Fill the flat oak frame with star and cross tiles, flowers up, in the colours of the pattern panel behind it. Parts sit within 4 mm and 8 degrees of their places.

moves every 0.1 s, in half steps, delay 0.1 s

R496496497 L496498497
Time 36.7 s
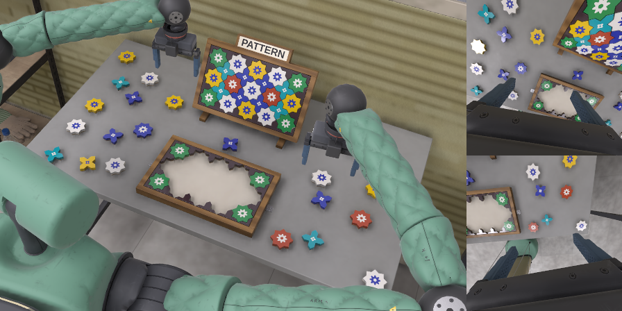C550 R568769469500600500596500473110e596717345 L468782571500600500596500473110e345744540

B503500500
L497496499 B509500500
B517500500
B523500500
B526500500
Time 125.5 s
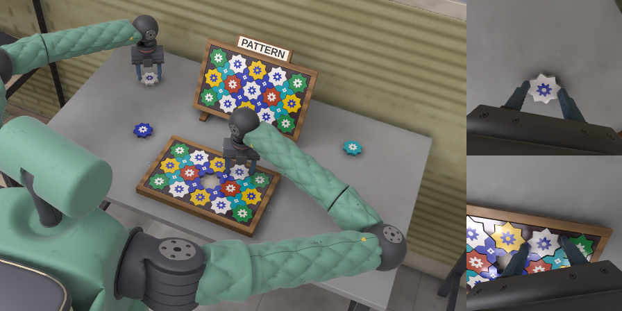C550 R517840522499600500600501499066e603797429 L437843630500600500599500512059e335771555

R513466486499504498500 L510450472
R528464476500506500500 L524456448
R541466466500508500500 L534466426500502500500
R548468459500510500500 L540474411500504500500
R549472457500510500500 L541484409
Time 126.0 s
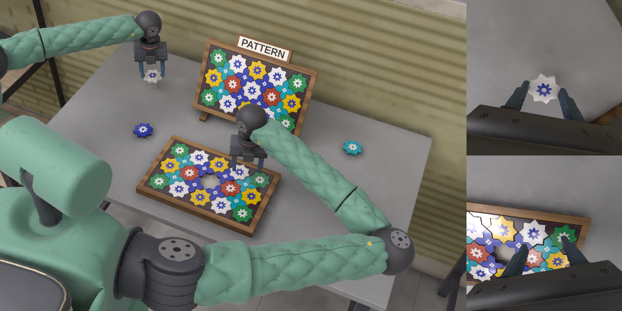C550 R525831516500600500600500493066e607791419 L444832617500600501599500511059e333767555

R554476457500512500500 L543494405498504501500
R552478458500512500500 L541498409
R552478458500510500500 L542498406499502498500
R554480457500510500500 L542498403499504498500
R554480457499512498500 L543496405
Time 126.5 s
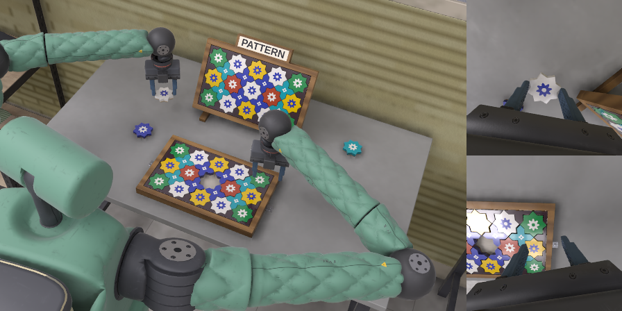C550 R540826504499600500599501483066e611783398 L456831591500600500600500508059e335767555

R554480457499512498500 L545498404498504501500
R553482455500510500500 L543498405
R553482455500510500500 L543498405500502500500e542500506
R551482456500512500500 L543498405499504498500
R552484458500512500500 L542500403
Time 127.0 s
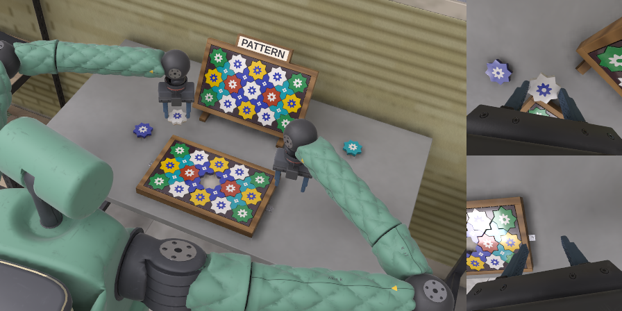C550 R556821492500600500596500472066e612774377 L469831565500600500600500505059e344766556

R552486458500510500500 L542502406500502500500
R554488457499510498500 L543504405500504500500
R550490459499510498500 L543504405
R543490462500510500500 L543506405500504500500
R531492474500506500500 L543506408500504500500
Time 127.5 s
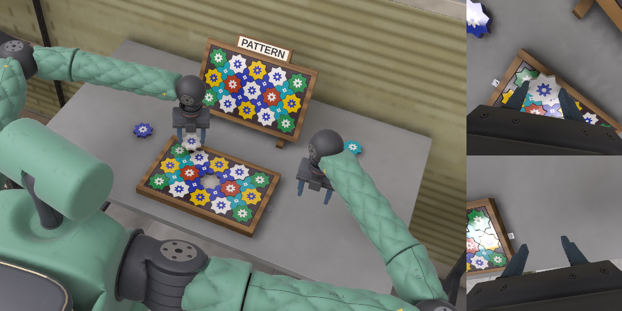C550 R570819481500600500593500463066e609765359 L482833539500600500600500502059e359768557

R518496483500504500500 L541506409
L539508414499502498500
R499496498 L536508421499504498500e563508495
R497496499e503504510 L524504444
L514500463
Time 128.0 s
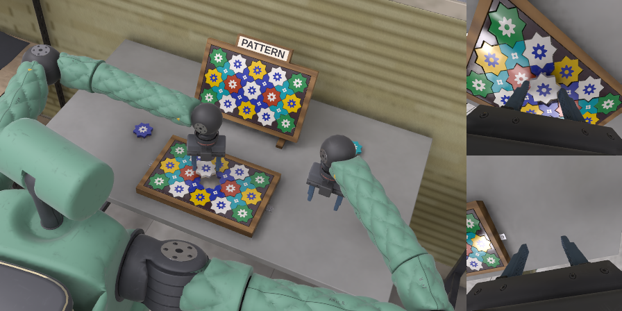C550 R574818478499600500592501460066e609762357 L493835516500600500600500499059e375770557

L505500481
hold
hold
hold
L497506499
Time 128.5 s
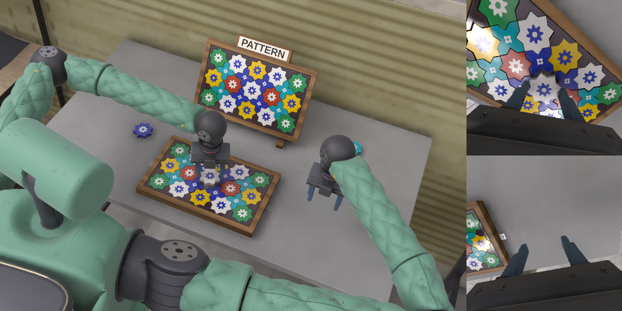C550 R574819478500600500592500460066e609763357 L495836513500600500600500499059e377771556

L497514499500498500500
L497518499
L498514501
L499508498
L499504498500500500510
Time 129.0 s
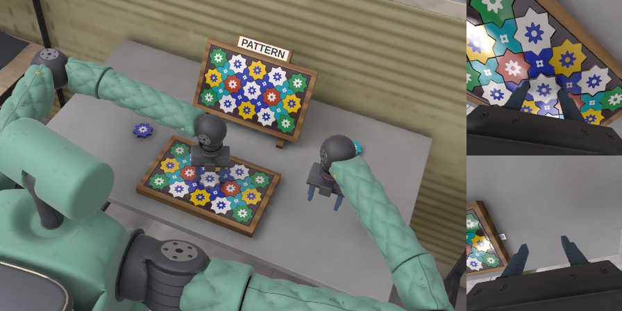C550 R574819478500600500592500460066e609763357 L495840513500600500600500500059e377773556

L497502499500500500507
hold
hold
hold
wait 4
L499494498
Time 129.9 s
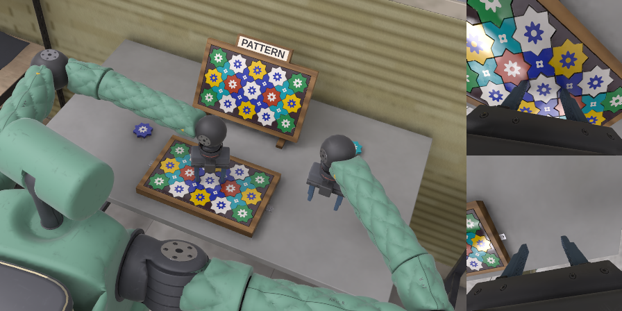C550 R574819478500600500592500460066e609763357 L495841513500600500600500500066e377774556

L498488497
L494472494
L489454492
L483426489
Re504506511 L477406483e492448502
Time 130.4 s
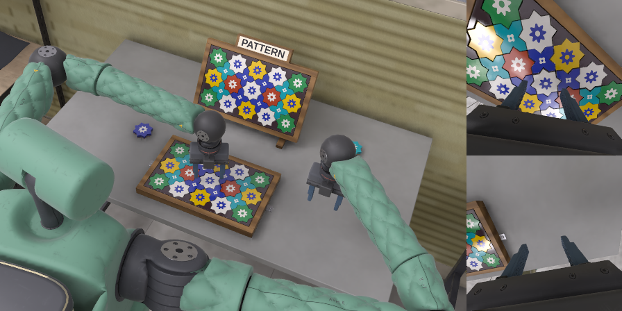C550 R574819478500600500592500460066e609763357 L493831512500600500600500500066e375768557

L473400481
L471406480
L471424480
L476444481
L481466486
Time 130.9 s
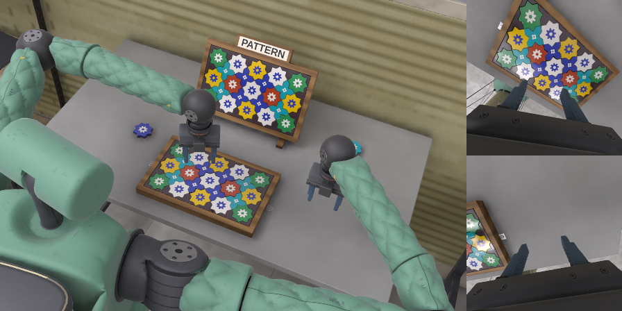C550 R574819478500600500592500460066e609763357 L486809506500600500600500500066e370755557

L488484491
hold
L496496497
hold
hold
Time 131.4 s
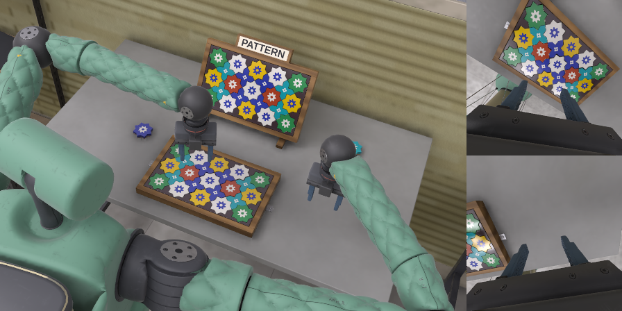C550 R574819478500600500592500460066e609763357 L485807505500600500600500500066e369754557

hold
hold
hold
hold
hold
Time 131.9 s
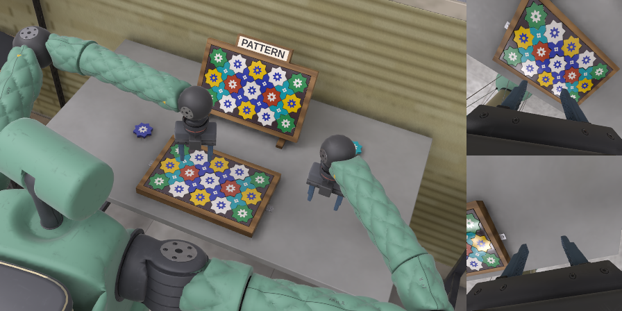C550 R574819478500600500592500460066e609763357 L485807505500600500600500500066e369754557

done
